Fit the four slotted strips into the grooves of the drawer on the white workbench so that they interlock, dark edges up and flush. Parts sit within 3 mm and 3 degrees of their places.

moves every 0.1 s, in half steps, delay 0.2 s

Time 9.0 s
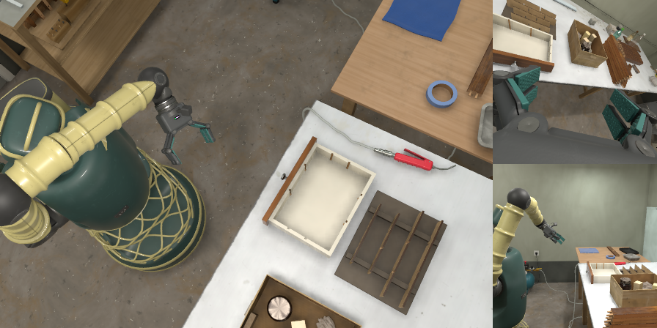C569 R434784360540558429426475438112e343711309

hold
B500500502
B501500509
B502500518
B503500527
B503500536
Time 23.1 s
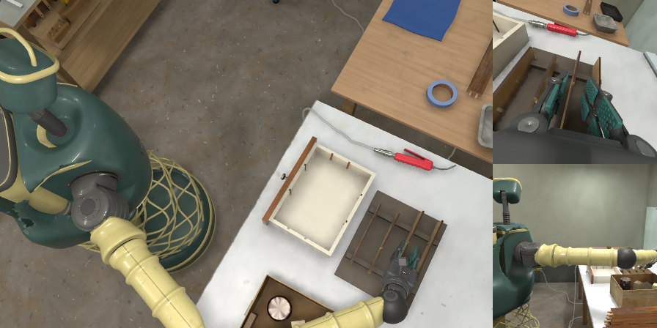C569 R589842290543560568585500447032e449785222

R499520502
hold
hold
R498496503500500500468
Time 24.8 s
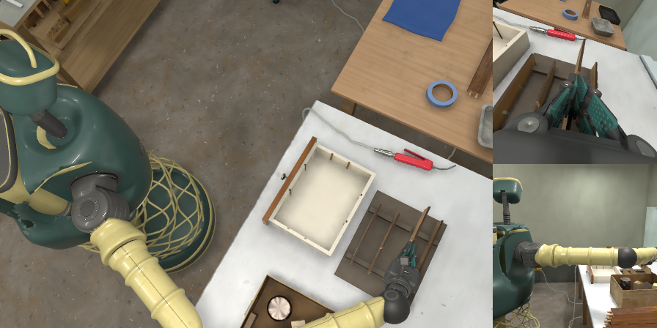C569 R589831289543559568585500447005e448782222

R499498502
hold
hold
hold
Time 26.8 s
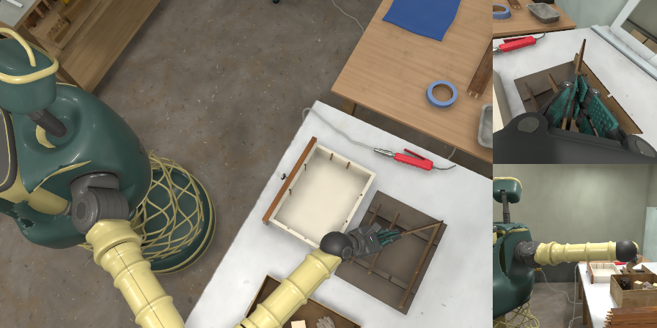C569 R575828302580559513515500401005e441771217

R459496535500566500500
R459498532499566502500
R459498532499566502500
R458496534497566500500
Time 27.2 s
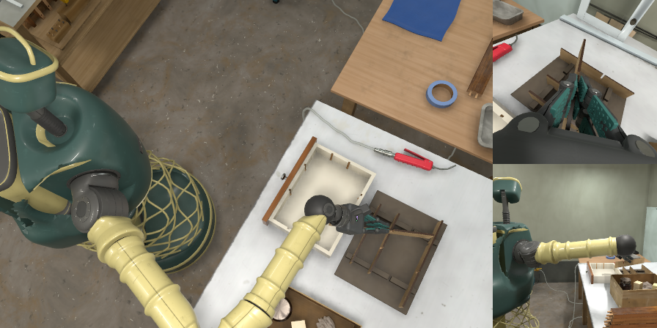C569 R566827309578558477470502405005e454765230

R457496535496566502500
R457498538498566503500
R457498538498568503500e564472609
R455500537498568503500e553450616
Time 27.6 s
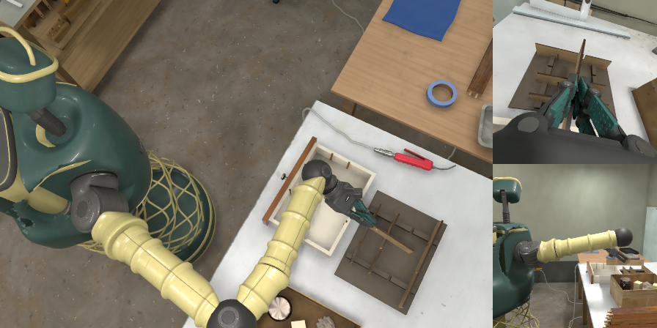C569 R557826315559558443430502429005e469760250

R454496538499566502500e543434621
R454494538499566502500e531432617
R453492537499568502500e523438614
R454494536500568503500e516446606
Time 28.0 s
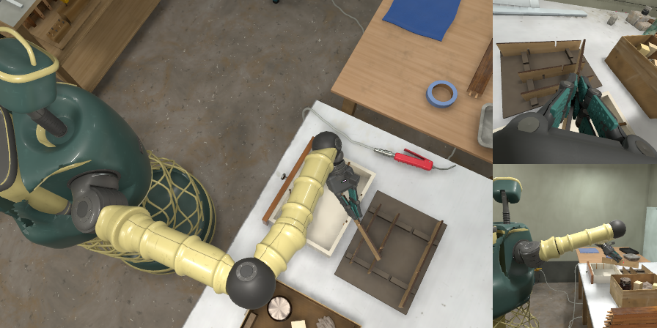C569 R548826323526557422405502470005e478748274

R453496537500566503500e510448602
R454494538500566503500e505452598
R455494541500568503500e500456594
R454496543502566501500e496460586
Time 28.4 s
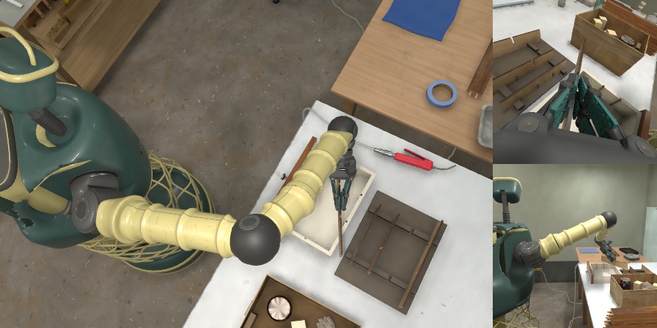C569 R538826330486557419402502518005e480737295

R445502551502546501500e487452585
R435508561502522501500e477440595
R442518554e478452591
R463530537e487474572
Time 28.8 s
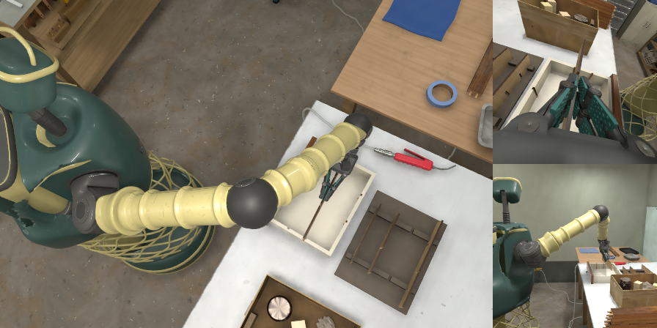C569 R528827339457557430416501554005e477727315

R483532517e493490550
R495522504e496494532
R499510502e495494524
R499502502e493492522
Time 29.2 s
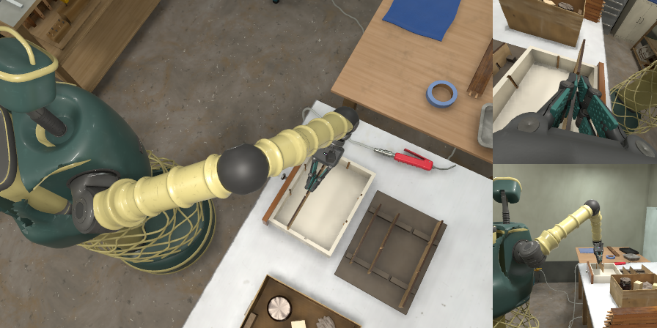C569 R521833346456557431416501555005e475723326

R498502503e491490526
R500500503e492490524
R500498500e495494514
hold
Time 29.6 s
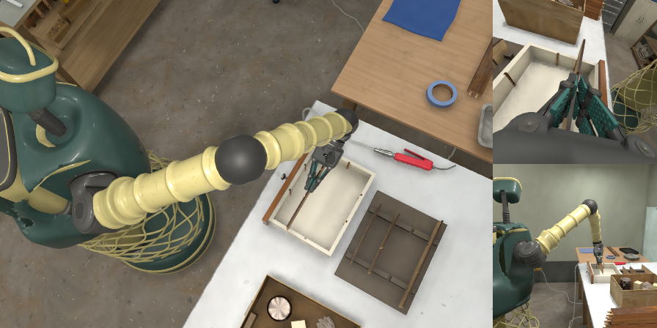C569 R521834346456558431416501555005e474721332

hold
hold
hold
hold
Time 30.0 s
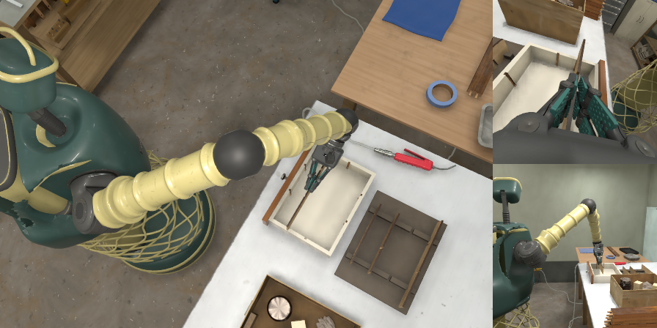C569 R521833346456558431416501555005e474721332

hold
R500500497
hold
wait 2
R500496503e496494512
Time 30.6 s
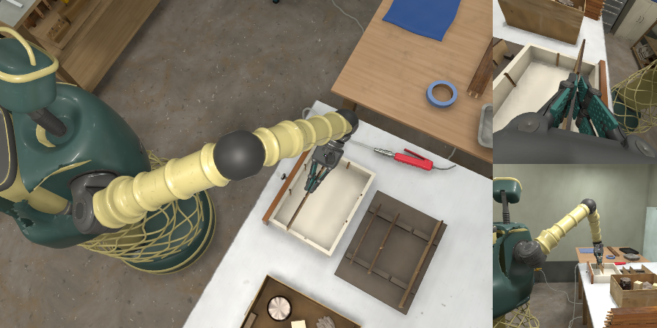C569 R521834346456558431416501555005e474721332

R502494504501500498500e492488521
R502494504e491488523
R500496503e492492521
Re494496515
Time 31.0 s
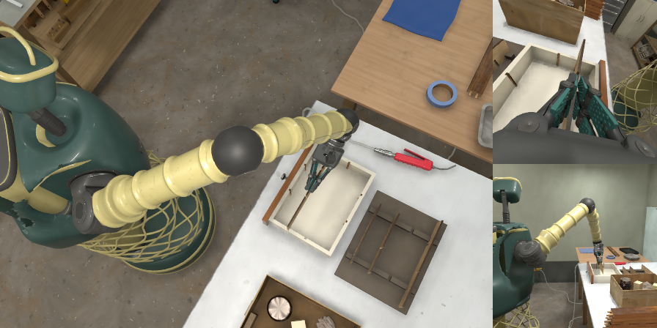C569 R521833346456558432416501555005e472719335

R500498500
hold
hold
hold
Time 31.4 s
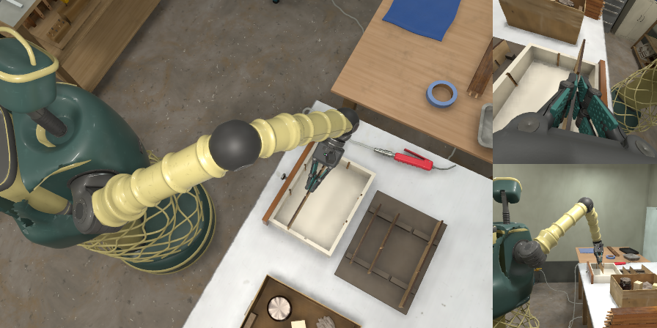C569 R521833346456558432416501554005e472719337

R500508503
R499518504497500500500
R500520503
R500514503
